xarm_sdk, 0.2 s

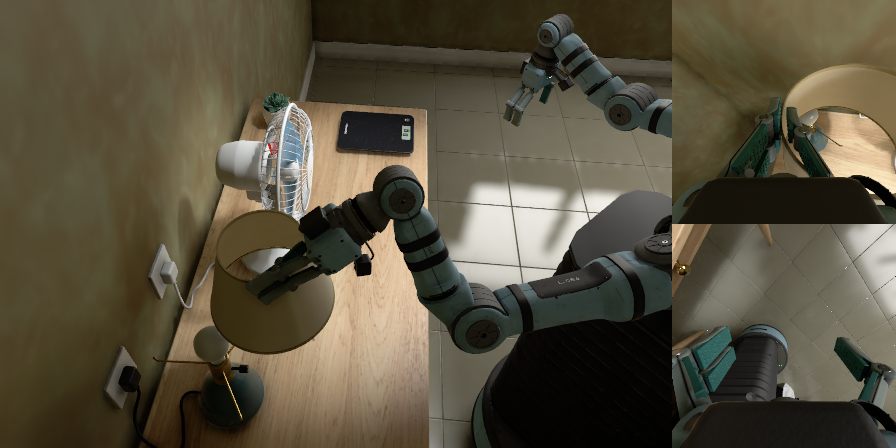R 552 -212 159, 0 0 -100, 0 -100 0, 120. L 389 697 407, 27 82 -50, 86 -44 -27, 6. Camera 0 880 1047, 50 -40 -77, -63 -78 0
right.set_servo_cartesian([552.5, -211.9, 158.6, 180.0, 0.0, 0.0])
right.set_gripper_position(850)
left.set_servo_cartesian([389.1, 697.2, 406.9, -152.0, -55.2, 39.1])
left.set_gripper_position(42)

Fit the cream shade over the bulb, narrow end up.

right.set_servo_cartesian([552.1, -211.8, 158.8, 179.9, 0.0, 0.0])
left.set_servo_cartesian([394.4, 748.6, 409.7, -150.5, -56.4, 38.4])
left.set_gripper_position(0)
